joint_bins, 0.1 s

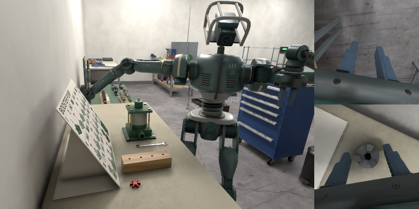R joints 37 94 -96 51 -6 32 113, 252 -797 25, 47 -18 -86, -36 -93 0, 58. L joints 100 71 -72 130 111 -109 -100, 310 271 302, -1 0 -100, -29 96 0, 31. Torso joints 426. Base. Camera 1232 -86 523, -93 -21 -29, -23 97 4

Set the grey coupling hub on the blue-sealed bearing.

128 127 128 127 128 129 128 135 128 128 128 128 128 128 128 71 128 128 128 128
